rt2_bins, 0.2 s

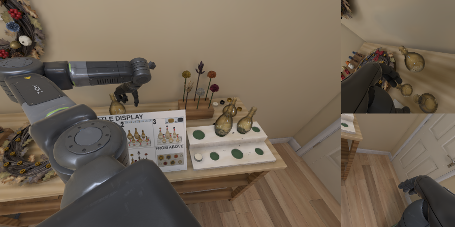R 300 -439 1085, 0 0 -100, 98 20 0, 96, tips 15 -12 123, 21 106 124, 4 106 125, -13 107 122, -28 104 102. L 195 589 1035, 0 -1 -100, 42 -91 0, 48, tips 15 -15 124, 24 -78 125, 7 -79 125, -10 -40 66, -21 -39 60. Base. Head 53 46. Camera 37 64 1482, 42 56 -72, 79 -61 0

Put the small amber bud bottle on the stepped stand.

0 128 128 128 128 128 128 0 128 128 128 128 128 128 128 128 128 128 128 128 128 128 128 126 131 102 129 127 137 128 128 128 128 128 128 128 128 128 128 128 128 128 128 128 128 128 128 128 128 128
